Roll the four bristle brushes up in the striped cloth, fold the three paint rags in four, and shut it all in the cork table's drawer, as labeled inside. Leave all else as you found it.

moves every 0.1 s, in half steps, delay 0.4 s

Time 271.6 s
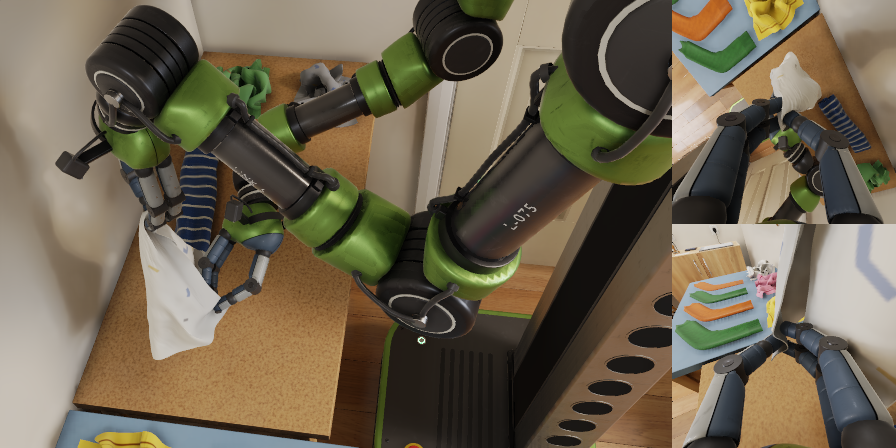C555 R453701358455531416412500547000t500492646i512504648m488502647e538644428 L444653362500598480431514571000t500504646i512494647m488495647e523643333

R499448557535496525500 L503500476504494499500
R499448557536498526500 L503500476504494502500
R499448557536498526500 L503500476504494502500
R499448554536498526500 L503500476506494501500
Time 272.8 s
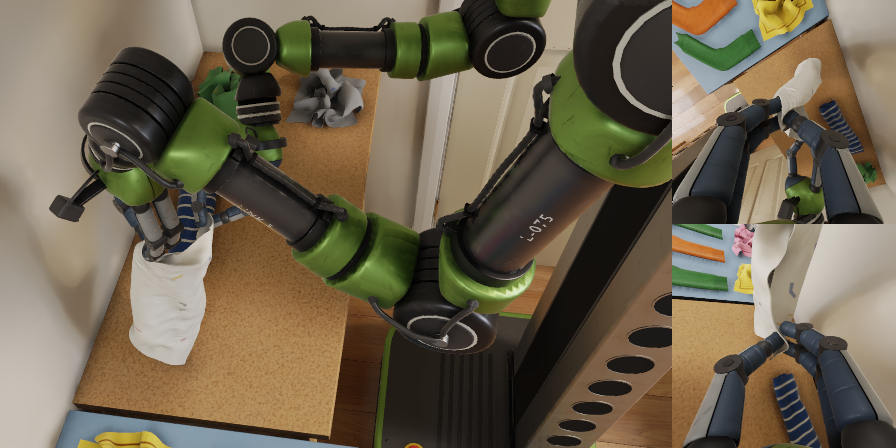C555 R451680381444551435419448528000t500493645i512504648m488502647e554647432 L444653352501599487426509566000t500504646i512494647m488495647e526644329

R497452520537488521500 L511508480508496501500
R495452521538488522500 L513512484508496501500
R495452521538490522500 L515512487508496501500
R497452520536490523500 L517514490508496501500
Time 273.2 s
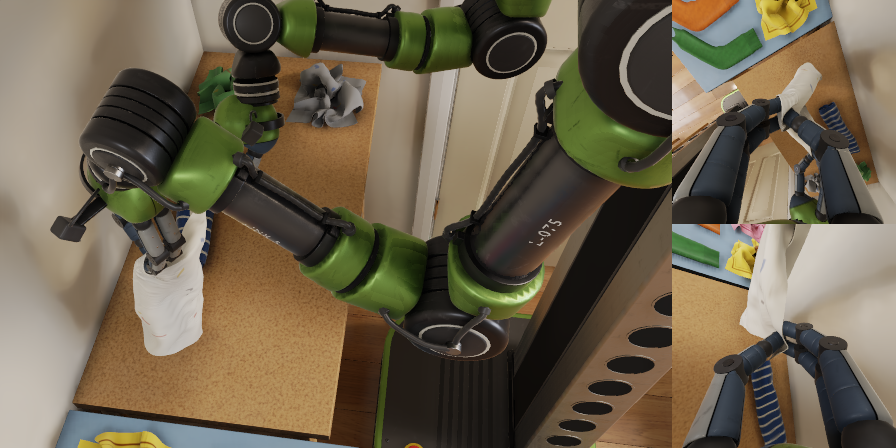C555 R450673385441557442425434512000t500493646i512504648m488501647e554647432 L445654348501600491424507564000t500504646i512494647m488495647e528645327

R497454520535490522500 L519514492508496501500
R497460517530492518500 L517514493508498501500
R498468514525494514500 L513510494506498501500
R499480508516496508500
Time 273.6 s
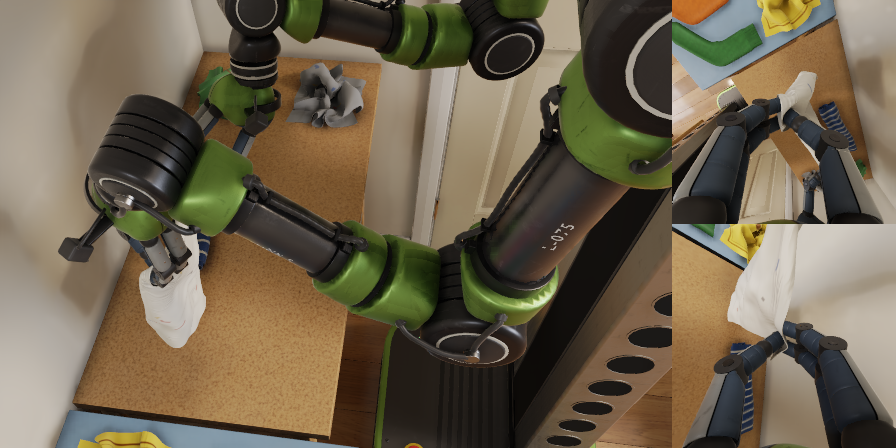C555 R449665388437560451434425492000t500493645i512504648m488501647e552646431 L446656346501600495422503563000t500504646i512494647m488495647e532646326

hold
hold
hold
hold
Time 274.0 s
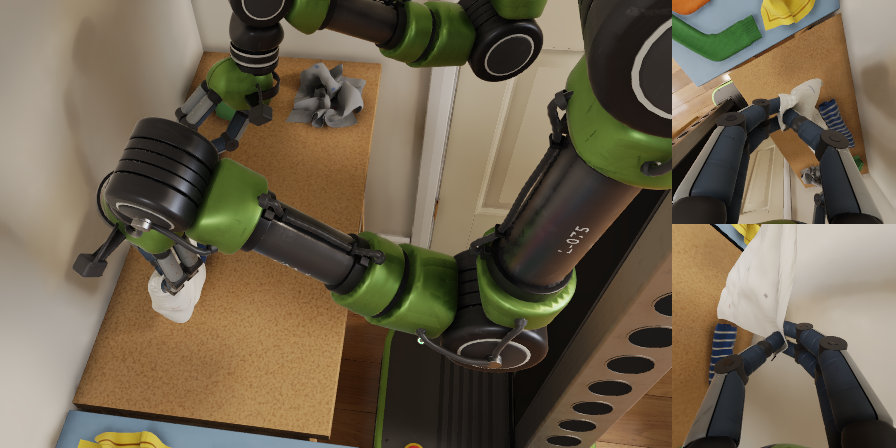C555 R448659391434562458442422477000t500493645i512504648m488501647e551646430 L449659345500600500421500562000t500504646i512494647m488495647e536646325

hold
hold
hold
L503500500
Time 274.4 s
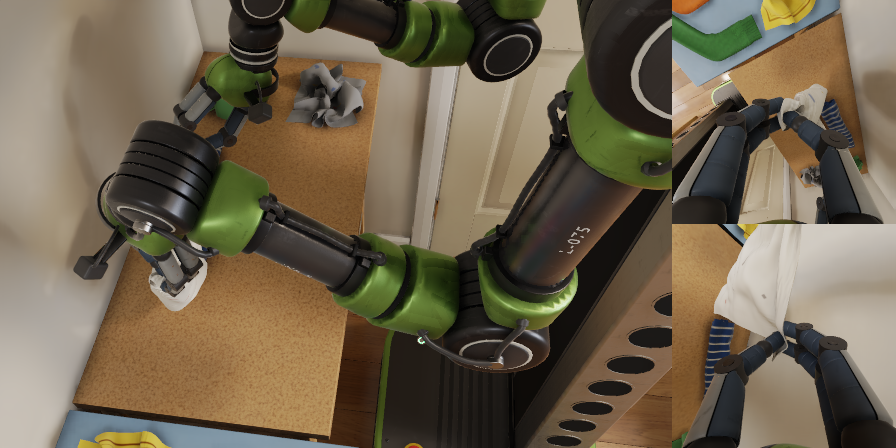C555 R448659391433562459443422475000t500493645i512504648m488501647e551646430 L449659345500600500421500562000t500504646i512494647m488495647e537646325

hold
hold
hold
hold
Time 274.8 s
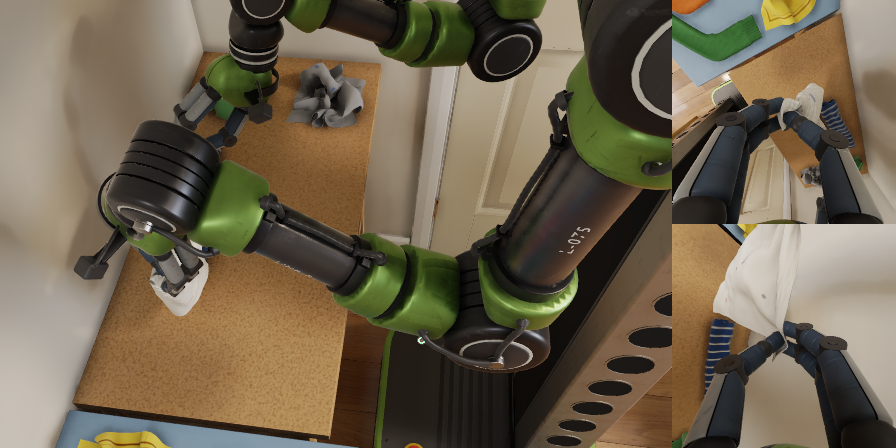C555 R448659391433562459443422475000t500493645i512504648m488501647e551646430 L449659345500600500421500562000t500504646i512494647m488495647e537646325

hold
hold
R502498499501498502500
R502496496504498502500 L503496500t500487491i500509494m500511494
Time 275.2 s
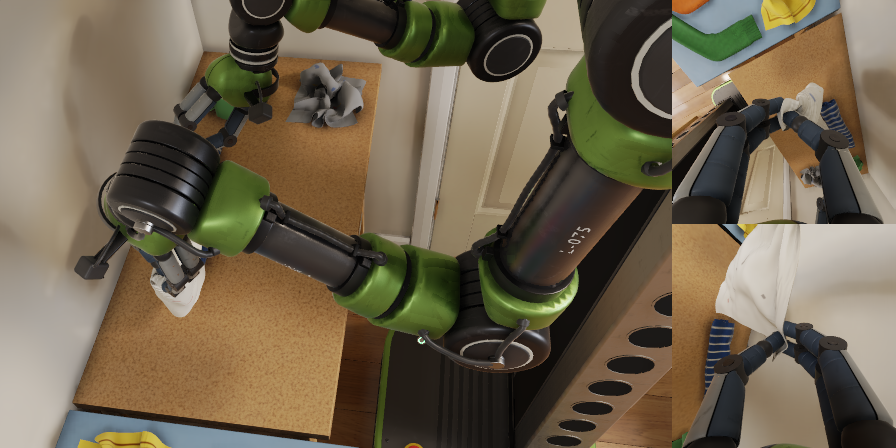C555 R448659391433562458443422475000t500493645i512504648m488501647e551646430 L449659345500600500421500562000t500504646i512494647m488495647e537646325

R503492493505498504500 Lt500509498i500490499m500490499
R501488492506496505500 L503494500t500526500i500481500m500477500
R500488490508496504500 L504494502t500528501i500474500m500476500
R502486489508496504500 L504494502t500524500i500479500m500478500
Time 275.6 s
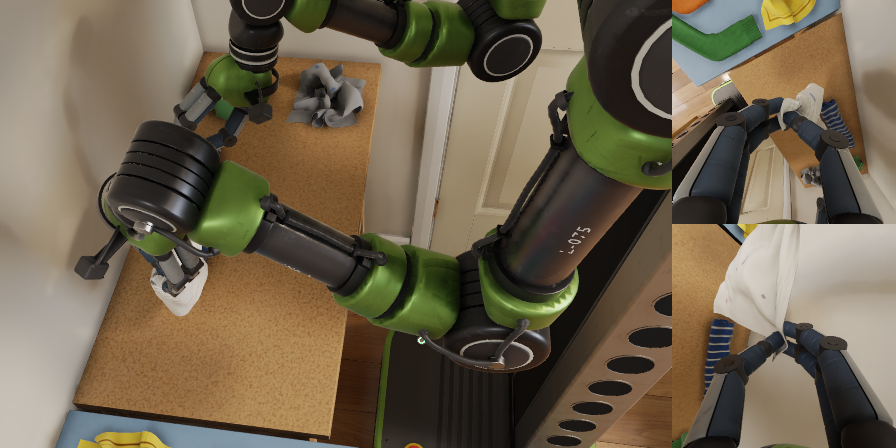C555 R448659391433562458443422475000t500493645i512504648m488501647e551646430 L449659345500600500421500562000t500504646i512494647m488495647e537646325

R502486489508496504500 L504494502t500511500i500488500m500488500
R502488489509496506500 L504494502t500504500m500494500
R500490490506496505500
R500492493505496504500 L503496500
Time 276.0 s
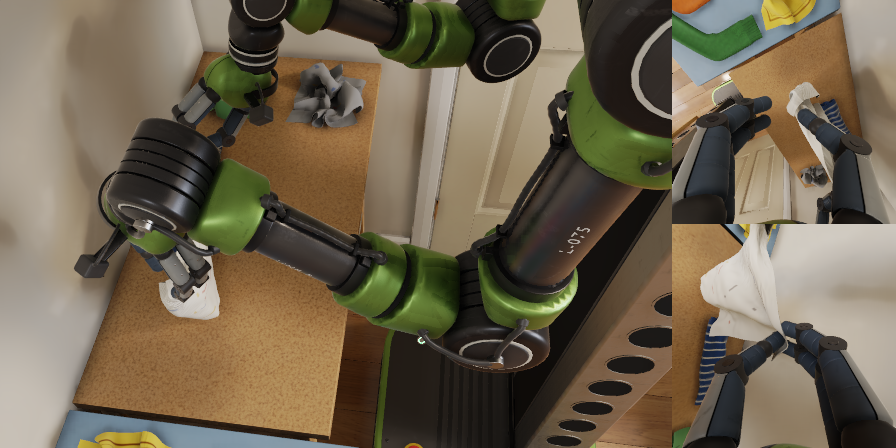C555 R448657390433562459446421471000t500493645i512504648m488501647e551646429 L449658345500600500421500561036t500528646i512475647m488475647e537646325

L503496500
R502496499
L503498500
hold
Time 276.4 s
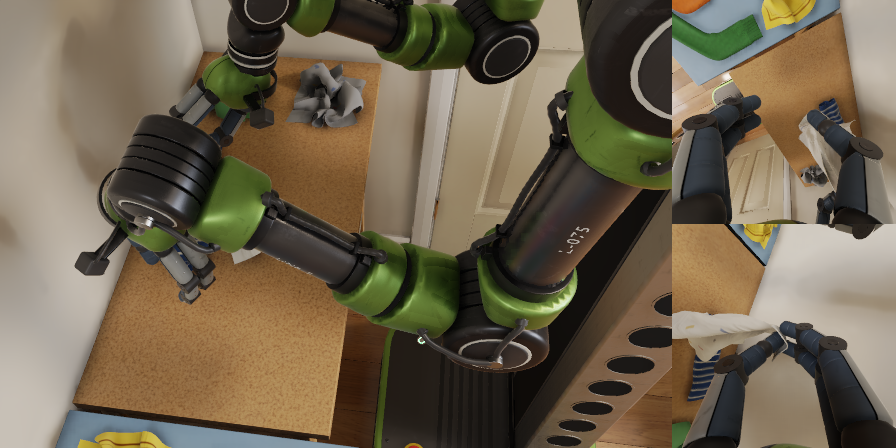C555 R447655388432562461449421466000t500493645i512504648m488501647e549646429 L449657345500600500421500561051t500535646i512467647m488467647e537646325

hold
hold
hold
hold
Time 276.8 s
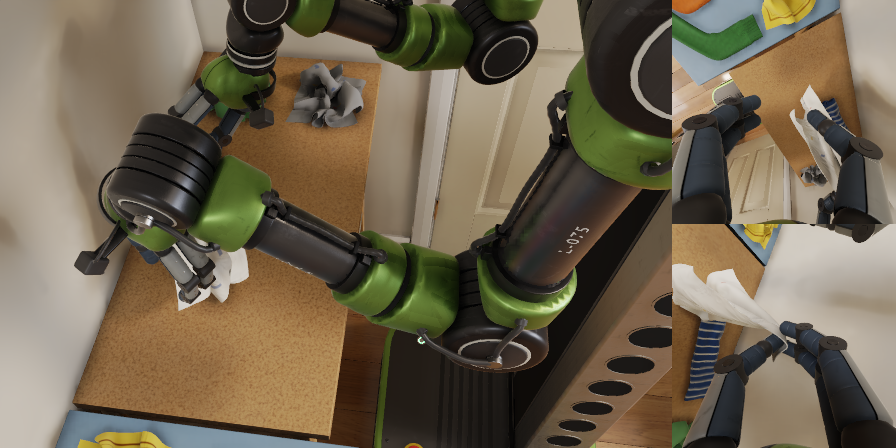C555 R447655388432562460449421465000t500493645i512504648m488501647e549646428 L449657345500600500421500561051t500535646i512467647m488467647e536646325

hold
hold
hold
hold
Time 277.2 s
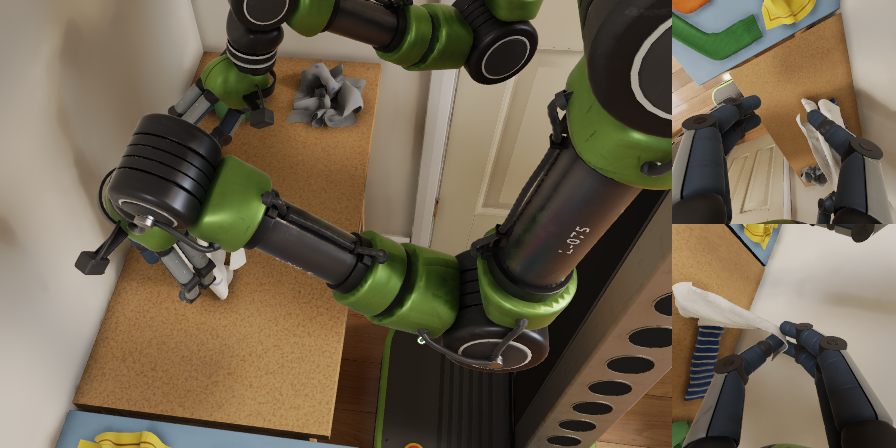C555 R447655388432562460449421465000t500493645i512504648m488501647e549646428 L449657345500600500421500561051t500535646i512467647m488467647e537646325

hold
hold
hold
hold
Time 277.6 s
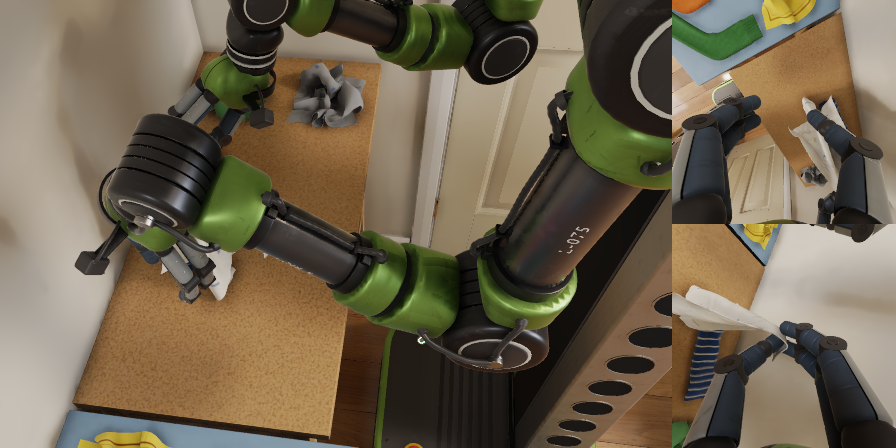C555 R447655388432562460449421465000t500493645i512504648m488501647e549646428 L449657345500600500421500561051t500535646i512467647m488467647e537646325

hold
hold
hold
hold
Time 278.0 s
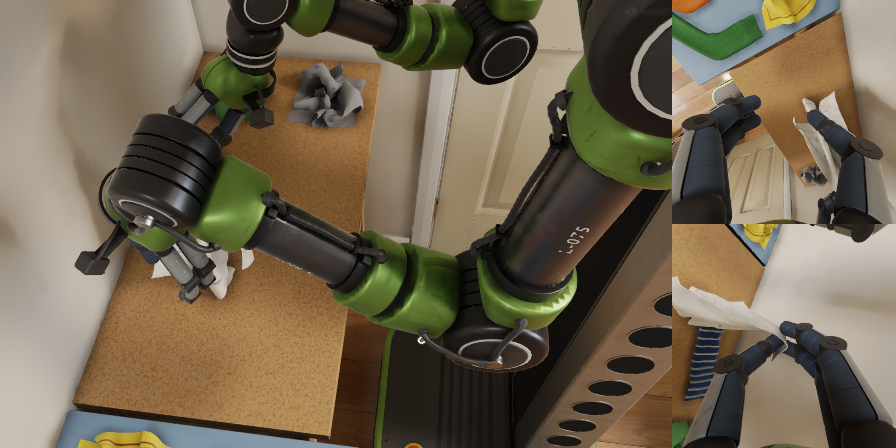C555 R447655388432562460449421465000t500493645i512504648m488501647e549646428 L449657345500600500421500561051t500535646i512467647m488467647e537646325

hold
hold
hold
hold
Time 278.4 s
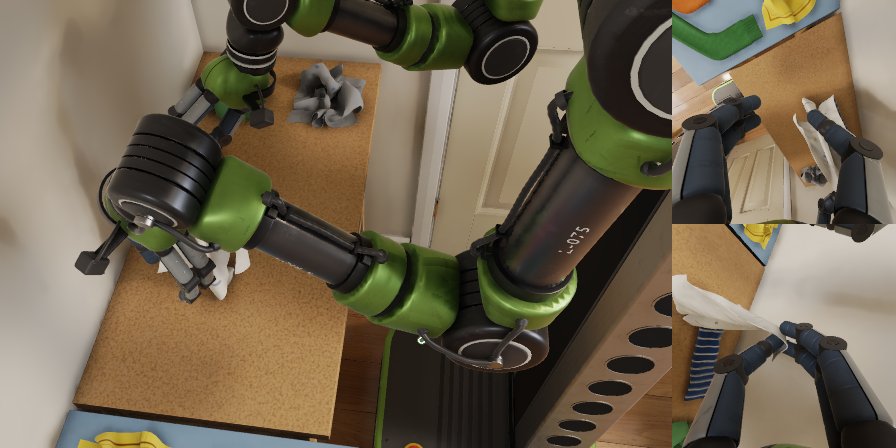C555 R447655388432562460449421465000t500493645i512504648m488501647e549646428 L449657345500600500421500561051t500535646i512467647m488467647e537646325

hold
hold
hold
hold
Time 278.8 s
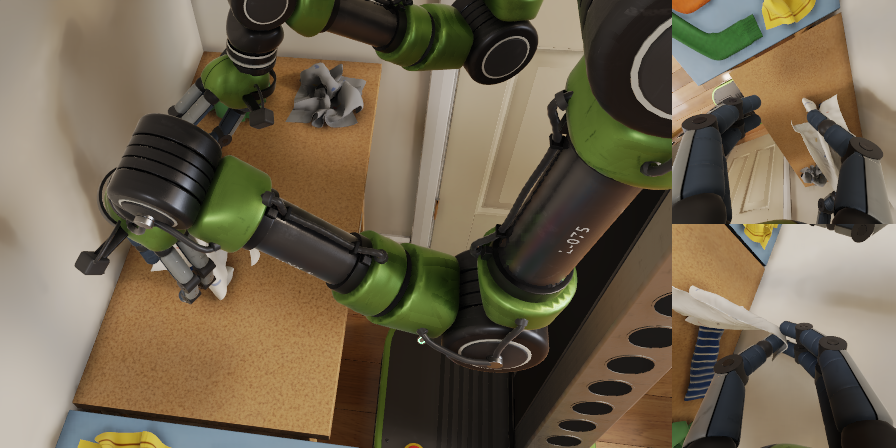C555 R447655388432562460449421465000t500493645i512504648m488501647e549646428 L449657345500600500421500561051t500535646i512467647m488467647e537646325

hold
hold
hold
hold
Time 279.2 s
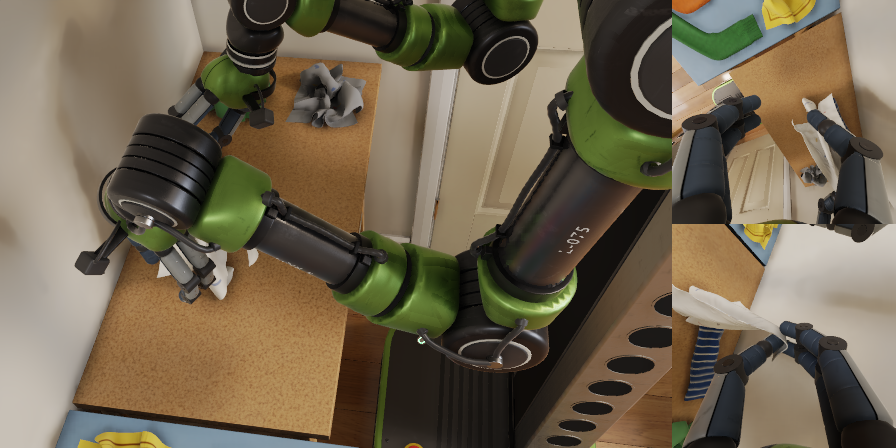C555 R447655388432562460449421465000t500493645i512504648m488501647e549646428 L449657345500600500421500561051t500535646i512467647m488467647e537646325

hold
hold
hold
hold
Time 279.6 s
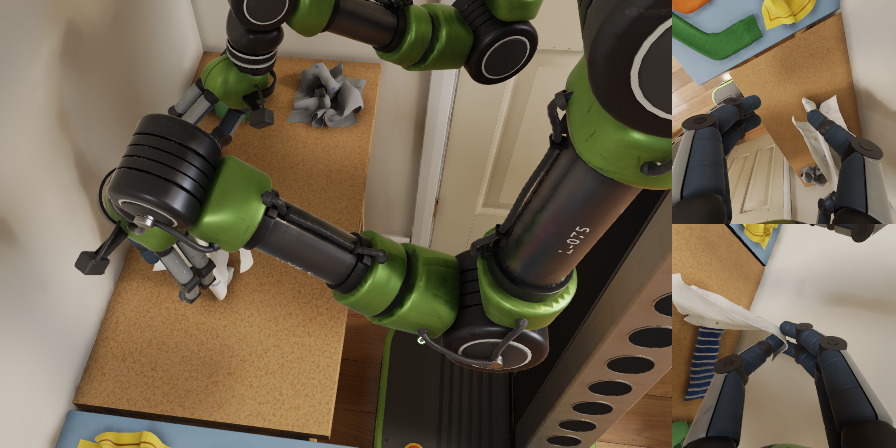C555 R447655388432562460449421465000t500493645i512504648m488501647e549646428 L449657345500600500421500561051t500535646i512467647m488467647e537646325

hold
hold
hold
hold
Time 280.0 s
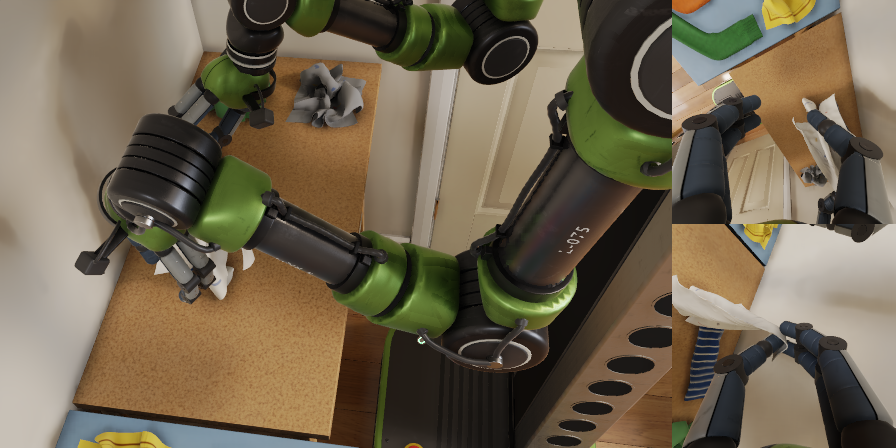C555 R447655388432562460449421465000t500493645i512504648m488501647e549646428 L449657345500600500421500561051t500535646i512467647m488467647e537646325

hold
hold
hold
hold
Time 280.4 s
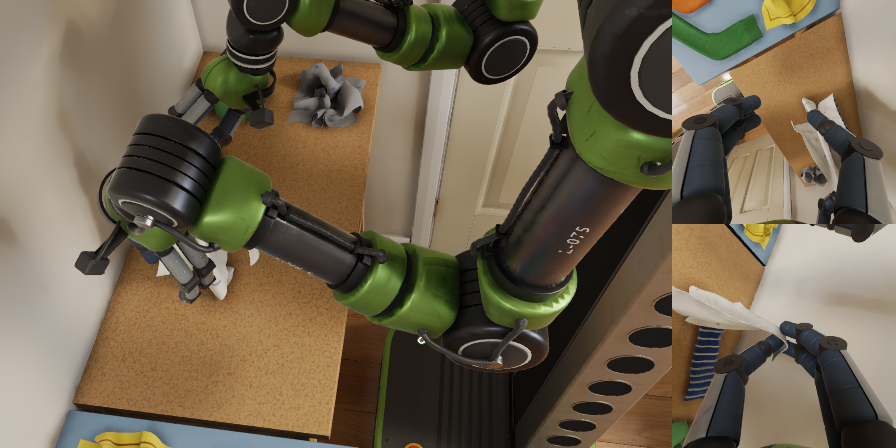C555 R447655388432562460449421465000t500493645i512504648m488501647e549646428 L449657345500600500421500561051t500535646i512467647m488467647e537646325

hold
hold
hold
hold
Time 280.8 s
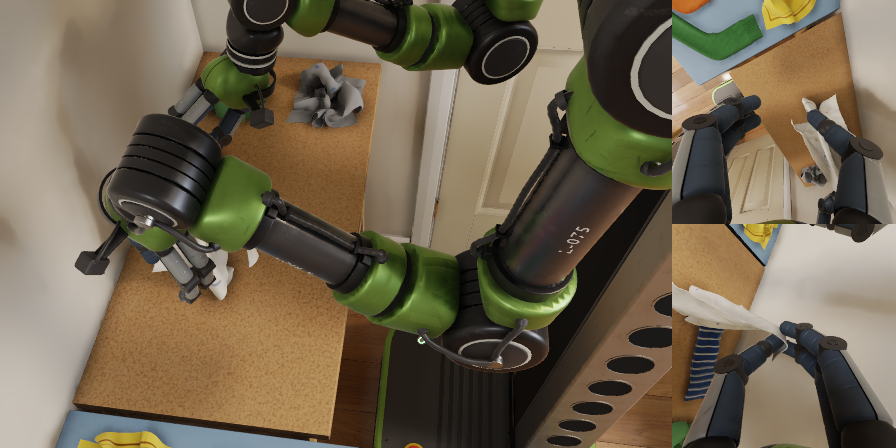C555 R447655388432562460449421465000t500493645i512504648m488501647e549646428 L449657345500600500421500561051t500535646i512467647m488467647e537646325

hold
hold
hold
hold
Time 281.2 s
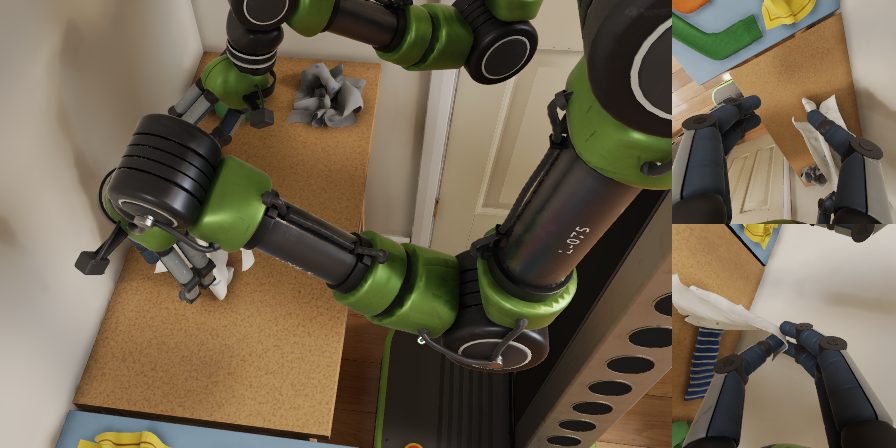C555 R447655388432562460449421465000t500493645i512504648m488501647e549646428 L449657345500600500421500561051t500535646i512467647m488467647e537646325

hold
hold
hold
hold
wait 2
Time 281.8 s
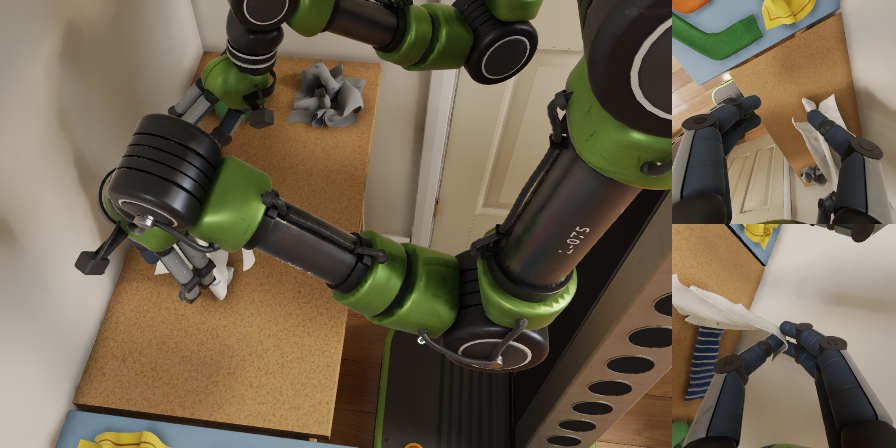C555 R447655388432562460449421465000t500493645i512504648m488501647e549646428 L449657345500600500421500561051t500535646i512467647m488467647e537646325

hold
hold
hold
hold
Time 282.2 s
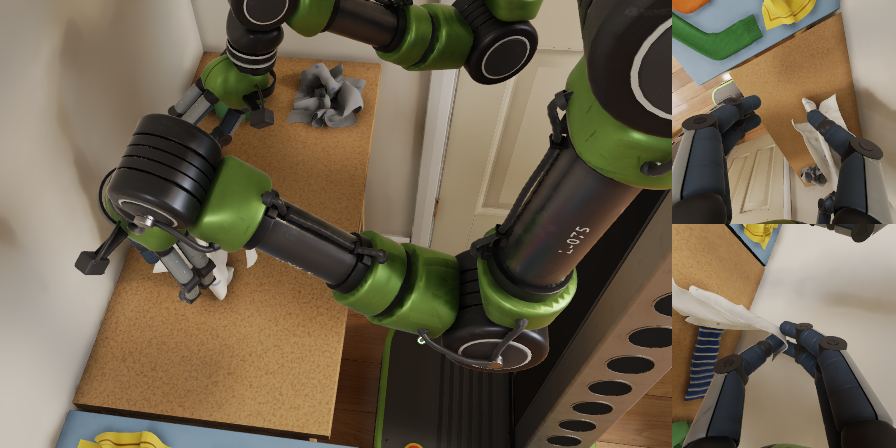C555 R447655388432562460449421465000t500493645i512504648m488501647e549646428 L449657345500600500421500561051t500535646i512467647m488467647e537646325

L504504502500506503500t500498500i500502500m500502500
L506510501497514510500t500495500i500505500m500505500
L510518503494526516500t500495500
L511524505493534522500t500495500i500505500m500505500
L511528505493538525500t500496499i500503499m500503499
L512530504491540526500t500489497i500508498m500508498
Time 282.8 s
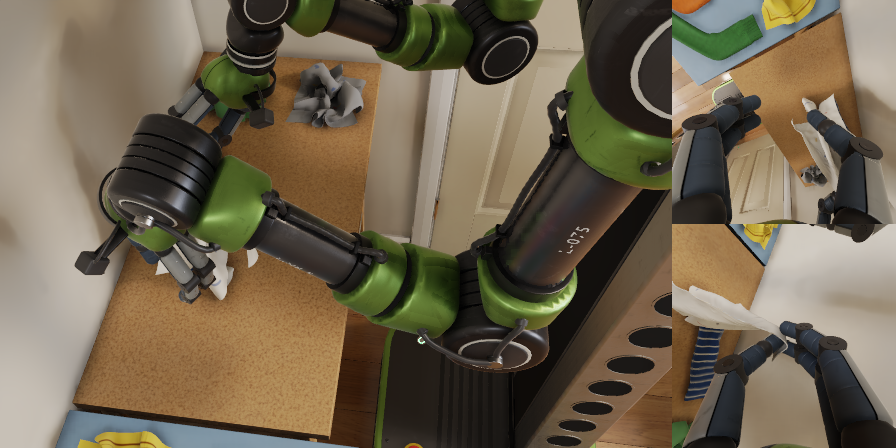C555 R447655388432562460449421465000t500493645i512504648m488501647e549646428 L449657345500600500421500562050t500534646i512467647m488467647e537646325

L512532504490542527500t500496499i500503499m500503499
L512532504490542527500t500492498i500507499m500507499
L511532505491542529500t500504501i500498501m500498501
L512532504492542527500i500497501
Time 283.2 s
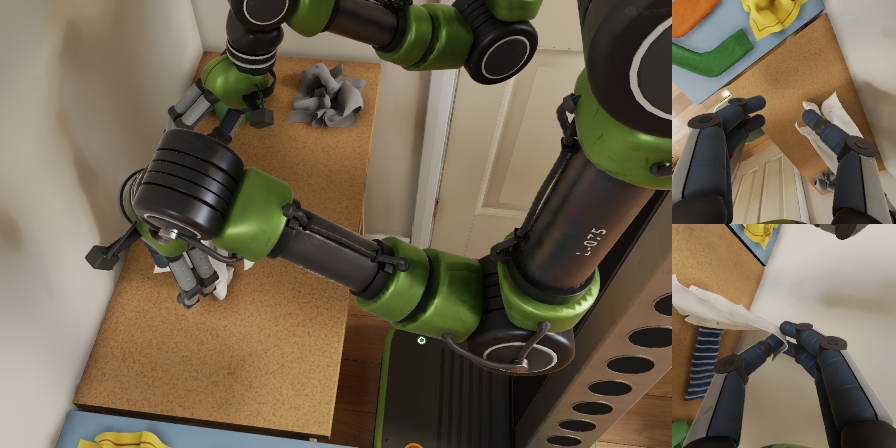C555 R447655388432562460449421465000t500493645i512504648m488501647e549646428 L450661345489599497433495574039t500529646i512473647m488472647e544647324

L512532504492542527500t500506502
L512532504490542527500
L511532502490542527500
L511532502490542527500
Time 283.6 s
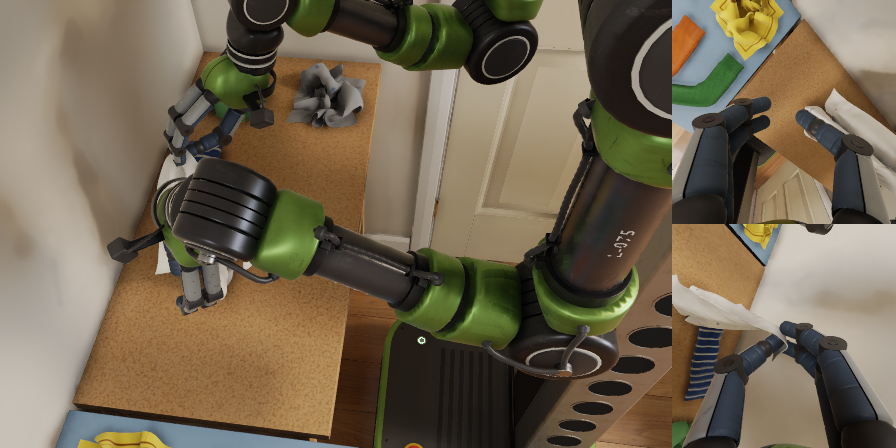C555 R447655388432562460449421465000t500493645i512504648m488501647e549646428 L451666346474596496453491588027t500521644i512478645m488478646e554647323

L511534505491542526500
L512534506492542527500
L512532506491542529500
L513534508491542529500
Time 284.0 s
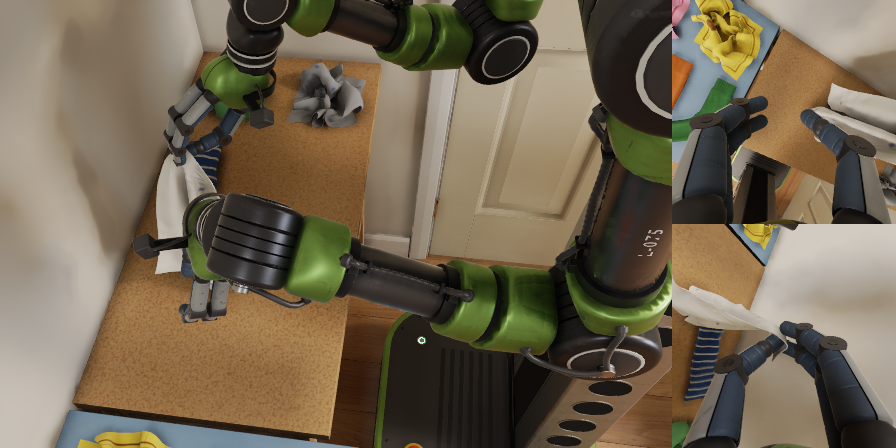C555 R447655388432562460449421465000t500493645i512504648m488501647e549646428 L453672346459591499477490597036t500527646i512474646m488475646e563646322

L513532511492542527500
L513532515496542525500
L512530516503544522500
L513532518509544520500
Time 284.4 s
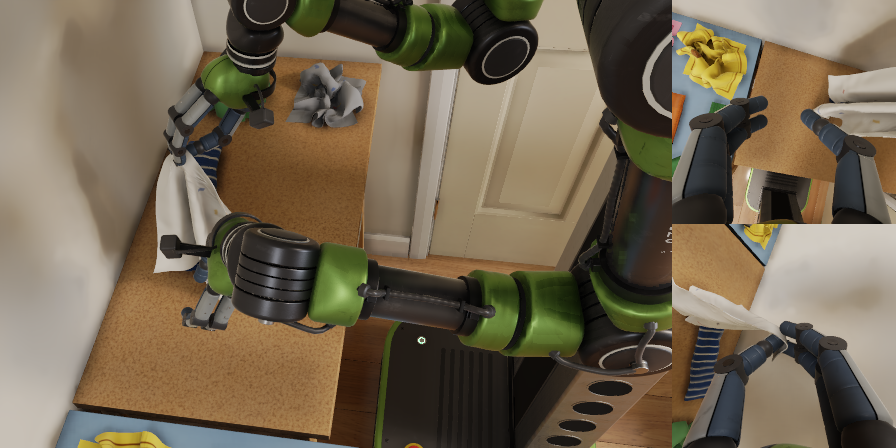C555 R447655388432562460449421465000t500493645i512504648m488501647e549646428 L454677347446584506501493600036t500527646i512474646m488474646e569644322

L513532522514544520500
L513532525517544520500
L515530528517544520500
L515532528518544519500
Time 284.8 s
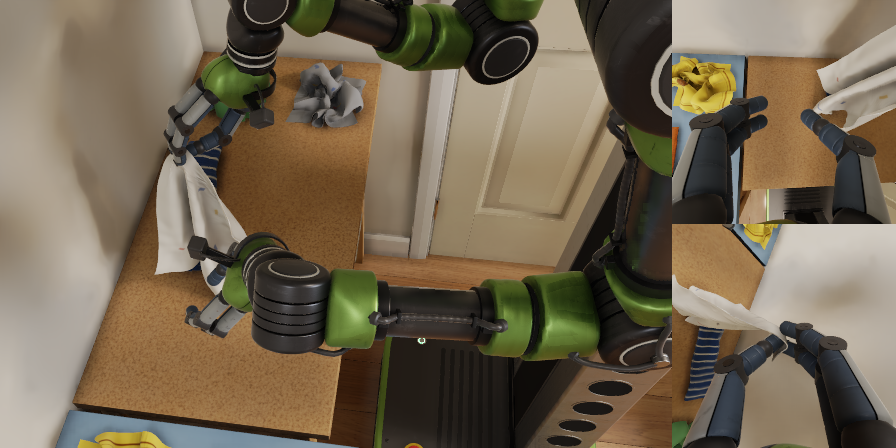C555 R447655388432562460449421465000t500493645i512504648m488501647e549646428 L455682349437576518525498597036t500527646i512474646m488474646e572644324

L515532531518544519500
L515532531517544517500
L515532531515544518500
L513532532515544518500
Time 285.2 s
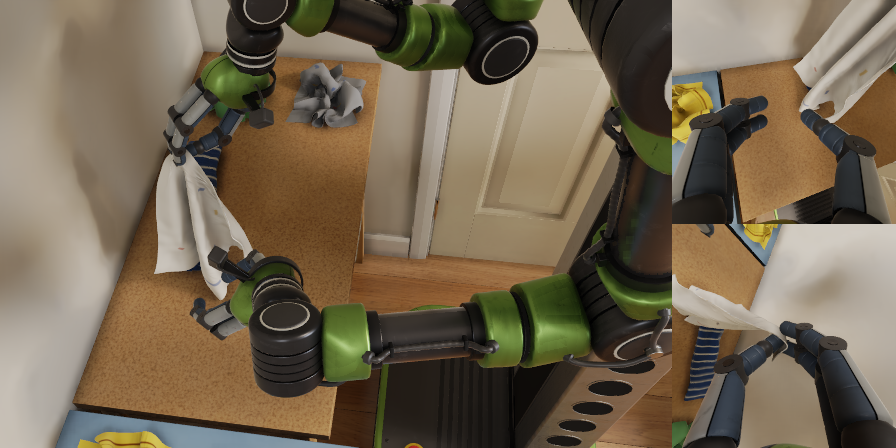C555 R447655388432562460449421465000t500493645i512504648m488501647e549646428 L457687354437567539548495587036t500527646i512474646m488474646e570644326

L513532532515546518500
L513532532515546518500
L513534532515544518500
L513532532517542517500
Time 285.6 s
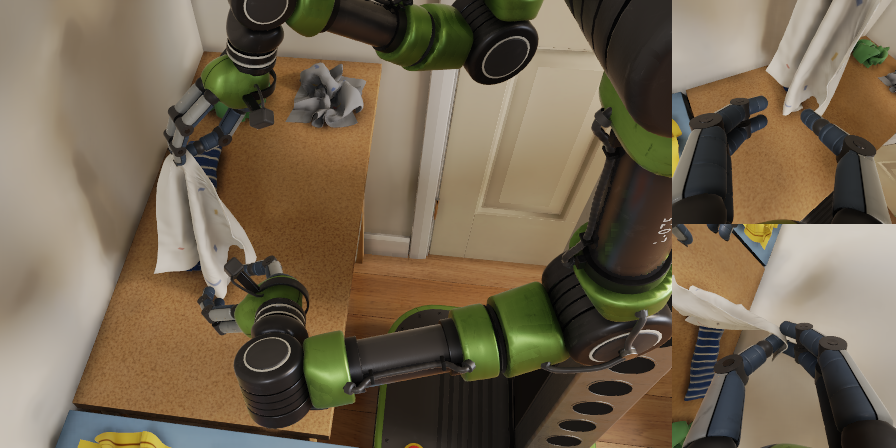C555 R447655388432562460449421465000t500493645i512504648m488501647e549646428 L460693360444554562571493570036t500527646i512474646m488474646e561646326

L512528528515538514500
L509520520511530512500
L506512513506520508500
hold
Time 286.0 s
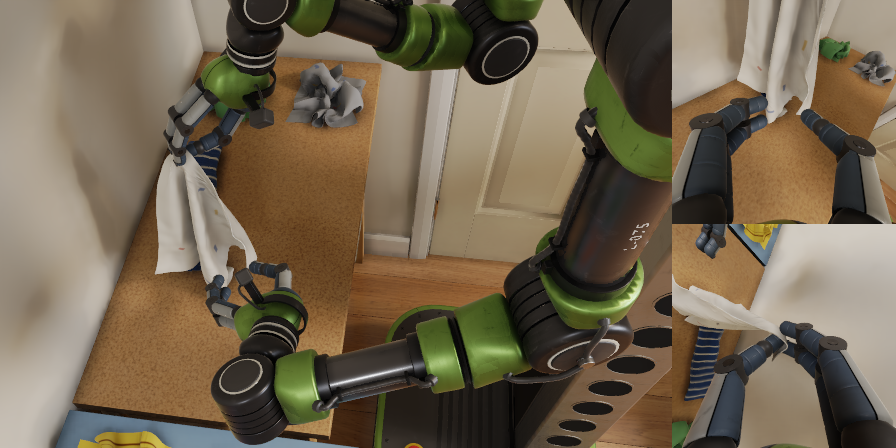C555 R447655388432562460449421465000t500493645i512504648m488501647e549646428 L462698365455544578585496552036t500527646i512474646m488474646e553647324

hold
hold
R503498500
hold
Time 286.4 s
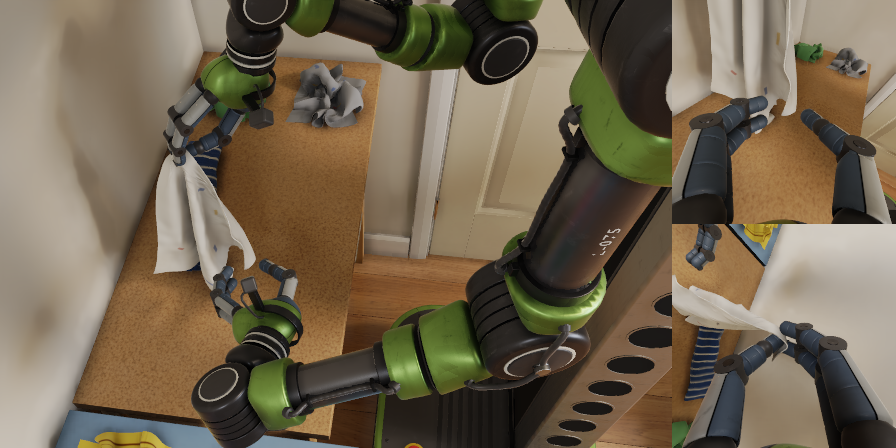C555 R447655388432562460449421465000t500493645i512504648m488501647e549646428 L463702369467535588593499536036t500527646i512474646m488474646e544647323

L501500504
L503500510
L504502517
L506504525
L506504530
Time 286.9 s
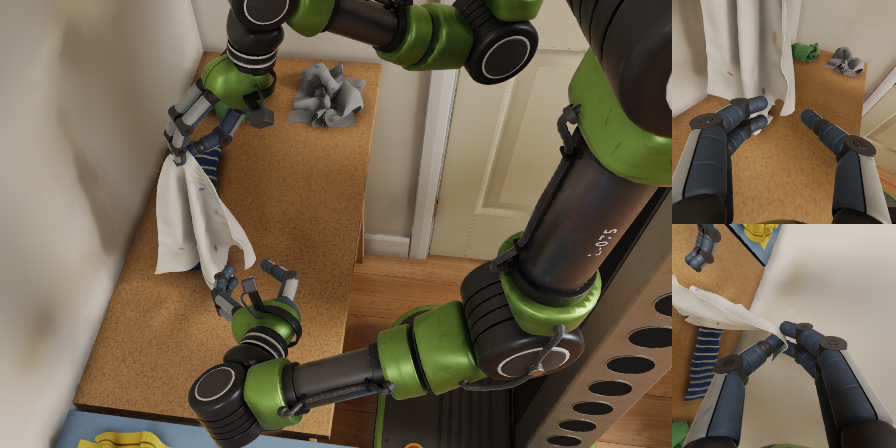C555 R447655388432562460449421465000t500493645i512504648m488501647e549646428 L463702369468535588594500534036t500527646i512474646m488474646e543647323

L507506534
L509506533
L509506533
L511504534
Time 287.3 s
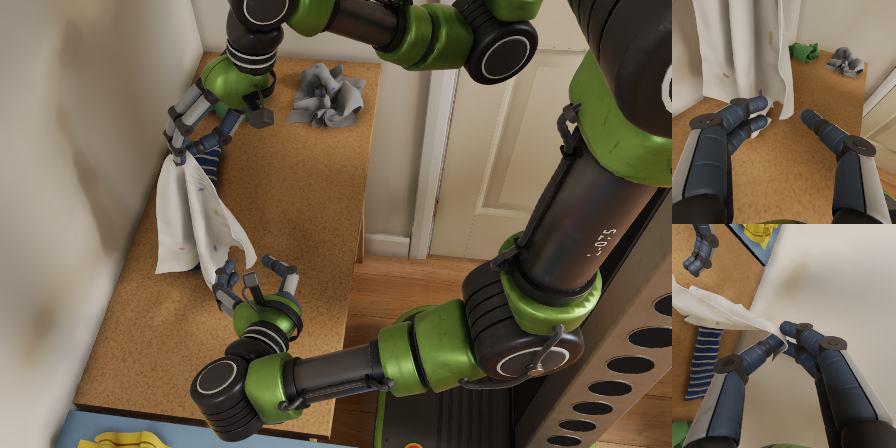C555 R447655388432562460449421465000t500493645i512504648m488501647e549646428 L464703372468535588594500534036t500527646i512474646m488474646e543647323

L511504534
L514502530
L513502525
L510500517
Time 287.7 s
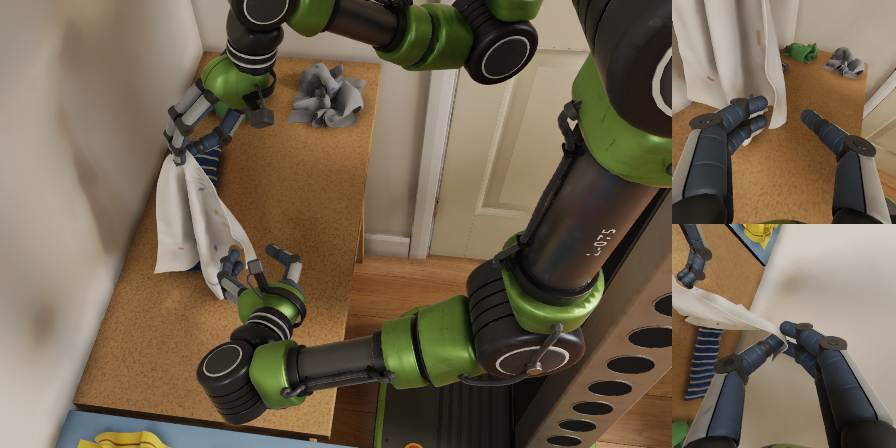C555 R447655388432562460449421465000t500493645i512504648m488501647e549646428 L465704377468535588594500534036t500527646i512474646m488474646e544647323

hold
hold
hold
hold
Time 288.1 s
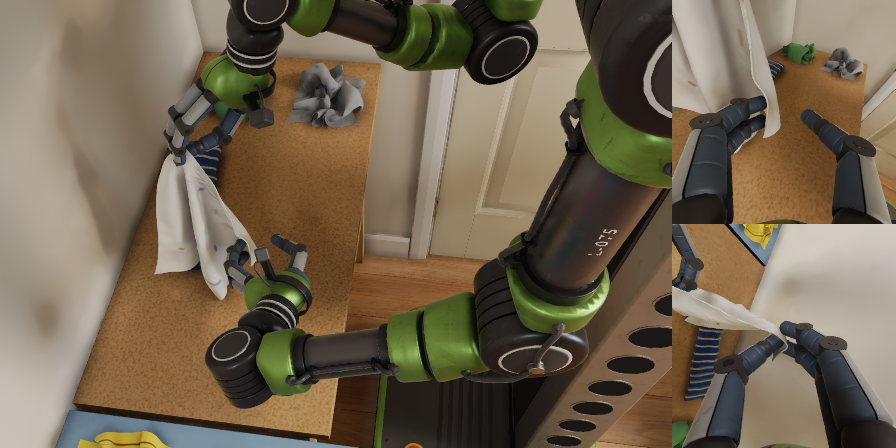C555 R447655388432562460449421465000t500493645i512504648m488501647e549646428 L466704382468535588594500534036t500527646i512474646m488474646e545647323

L501498504t500494500i500505500m500505500
L500498507
L499498508
L496500508500502500500t500494500i500505500m500505500
L495500506500504500500t500494500i500504500m500505500
L495500503500506500500t500494500i500504500
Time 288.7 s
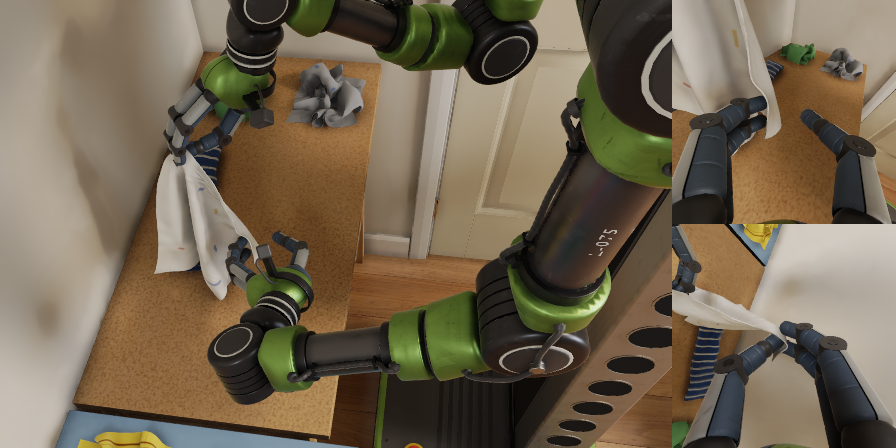C555 R447655388432562460449421465000t500493645i512504648m488501647e549646428 L467704383468535588594500534035t500526646i512475646m488475646e545647324

L497498502500506500500t500494500i500505500m500505500
L498498501500508500500t500494500m500505500
L497498500500508500500t500494500i500505500m500505500
L496498498500508500500t500494500i500505500m500505500
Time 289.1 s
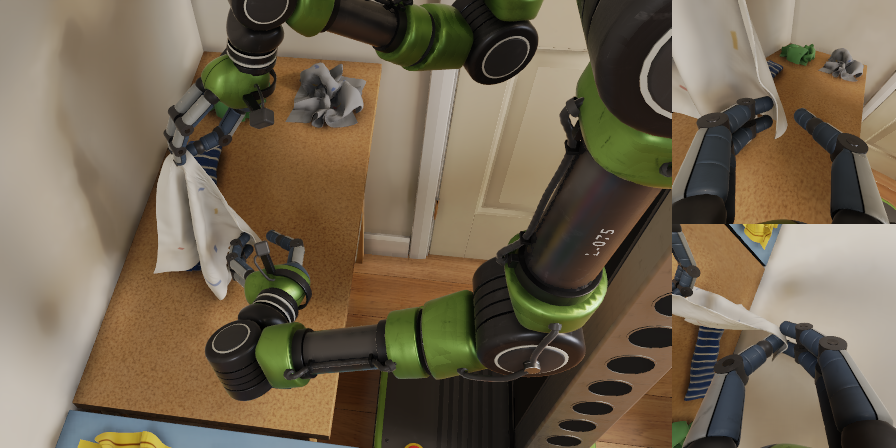C555 R447655388432562460449421465000t500493645i512504648m488501647e549646428 L466704384469535589594500533019t500518646i512481646m488482646e543647324

L496500498500508500500t500494500i500505500m500505500
L499500498500508500500t500494500i500505500m500505500
L497498500t500494500i500505500m500505500
L497498500500504500500t500495500i500505500m500505500
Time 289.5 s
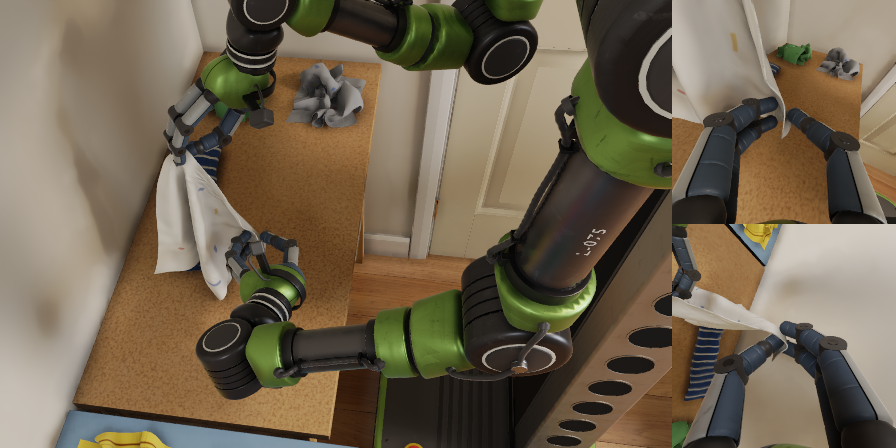C555 R447655388432562460449421465000t500493645i512504648m488501647e549646428 L465704385472534590596500529009t500512646i512486646m488487647e541647324

Li500505500m500506500
Li500506500m500507499
Li500507500m500508499
Lt500495498i500503499m500504498
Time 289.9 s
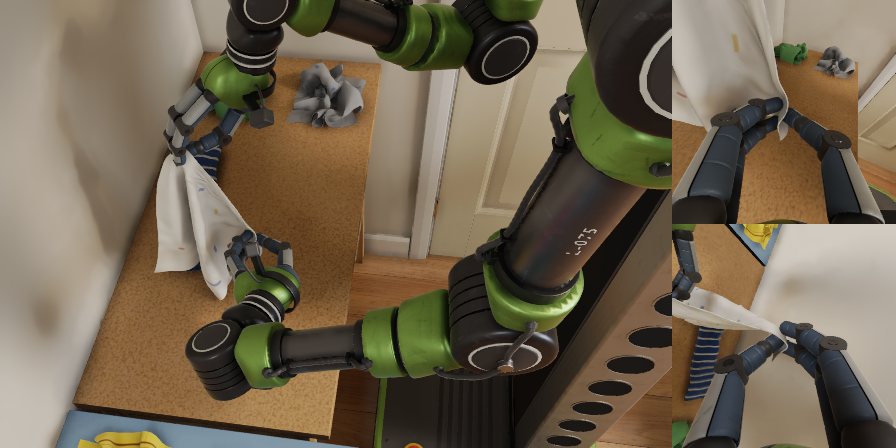C555 R447655388432562460449421465000t500493645i512504648m488501647e549646428 L464704384476534591597500525000t500505646i512491647m488492647e538647324

Lt500487494i500509496m500510496
Lt500479489i500515492m500516492
Lt500475485i500519490m500521490
hold
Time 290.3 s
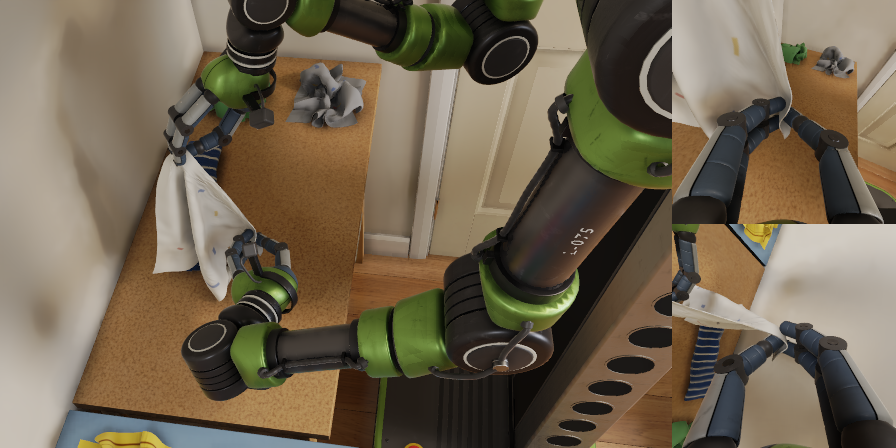C555 R447655388432562460449421465000t500493645i512504648m488501647e549646428 L464704384477534591597500525000t500506647i512494648m488493648e537646324

hold
Lm500520490
hold
hold
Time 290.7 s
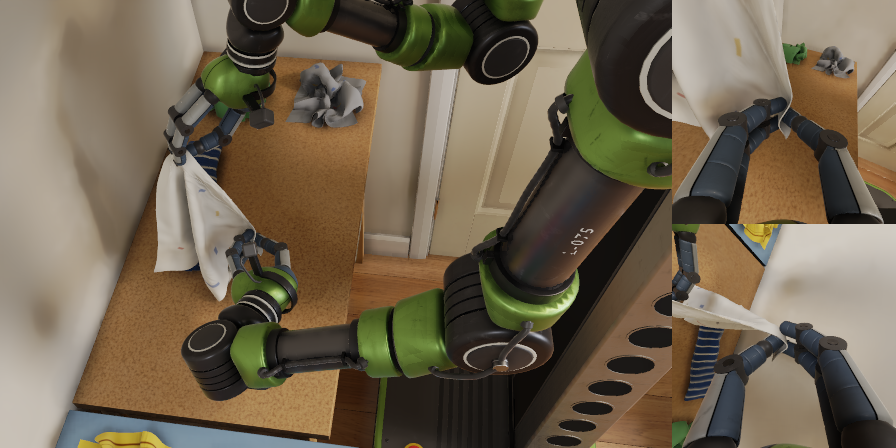C555 R447655388432562460449421465000t500493645i512504648m488501647e549646428 L464704384477534591597500525000t500504647i512495647m488494648e537646324

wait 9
L504498499
R503500500501496502500 L510490493496496498500
R501502502504492502500 L516480484490490497500
R501504504505486504500 L525466473484480494500
R501506504507482503500 L529452462479474491500
R501508504507480503500 L536444455478470489500
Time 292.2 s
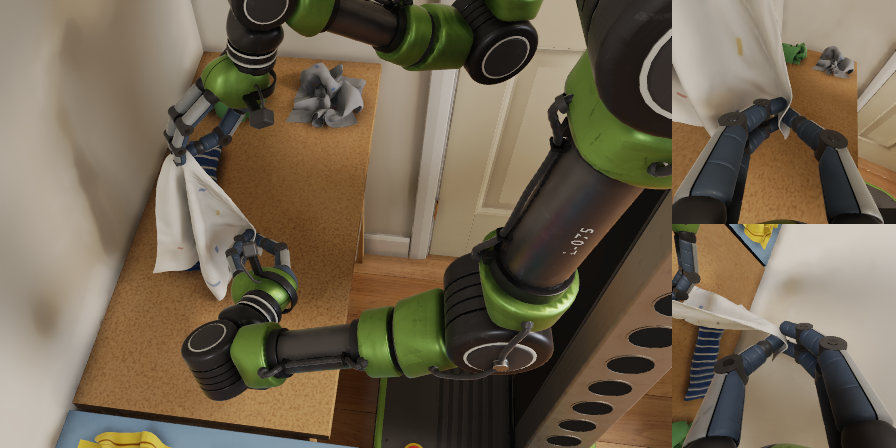C555 R447655388432562460449421465000t500493645i512504648m488501647e549646428 L464704384477535591597500525000t500504646i512495647m488495648e538647324

R499508506507478503500 L538440453475468488500
R499510506507478503500 L538442453475466488500
R498510504508478504500 L538442456475466488500
R500510503508478504500 L538446463476466487500
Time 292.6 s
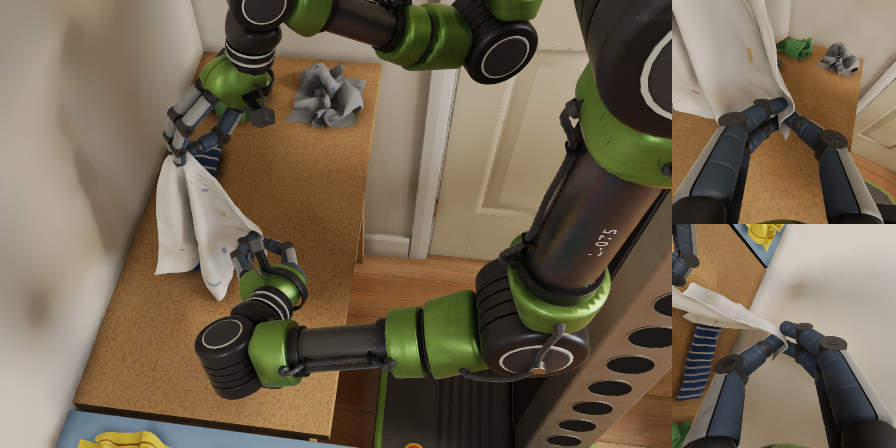C555 R447656388434562458453422460000t500493645i512504648m488501647e549646429 L467700380471542586594499533000t500503646i512495647m488495648e548647323

R500510503507478503500 L539448472476466487500
R500510500507478500500 L537452483478464486500
R500510500508478497500 L537454491481464487500
R500510497507478495500 L536458499482462486500
